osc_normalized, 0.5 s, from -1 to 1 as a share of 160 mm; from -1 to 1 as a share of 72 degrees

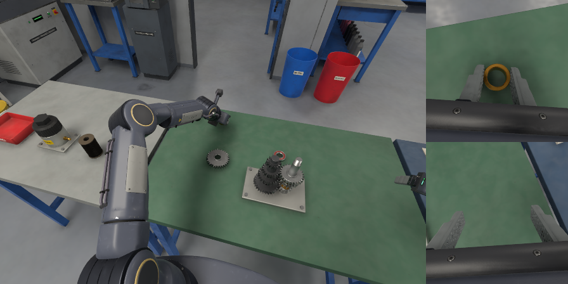R 442 -433 218, 60 -16 -79, -25 -97 0, 90. L 762 163 31, 61 -19 -77, -30 -95 0, 34. Base. Camera 50 20 699, 64 17 -75, 26 -97 0

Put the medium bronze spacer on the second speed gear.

[-0.001, -0.002, 0.000, 0.000, 0.000, 0.000, -0.64, -0.382, -0.391, 0.368, -0.001, -0.002, 0.117, 0.98, 0.000, 0.000, 0.000]
